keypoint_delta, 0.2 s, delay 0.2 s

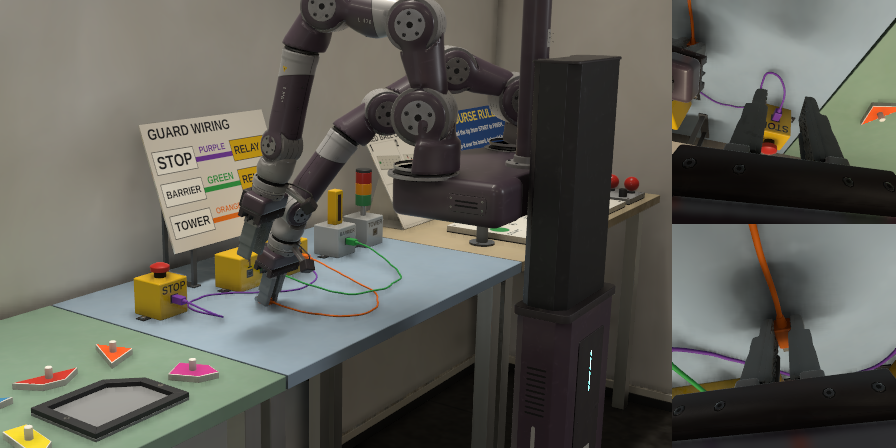R -145 624 1968, -26 94 20, -60 0 -80, 15. L -165 471 1801, -29 95 14, -46 -1 -89, 34. Base. Camera 640, 0 23 97, 100 -1 0

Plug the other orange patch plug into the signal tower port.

R503491504490500487508500512 L500500500500500500500500500
